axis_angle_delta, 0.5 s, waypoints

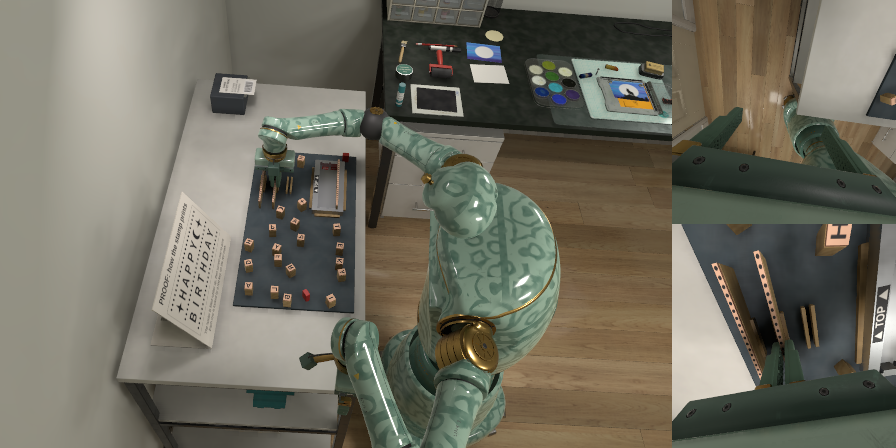R 613 -335 862, 0 1 -100, -100 -8 -1, 5. L 349 307 1011, 0 -1 -100, 0 -100 1, 110. Base. Camera 397 752 2165, 1 -59 -80, -99 -11 7

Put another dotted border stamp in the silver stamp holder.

right position: -1.6 -0.1 5.3; rotation: -0.26 -0.96 0.01 0.1; gripper: 0.0
left position: 0.0 0.0 0.0
base: 0.0 0.0 0.0
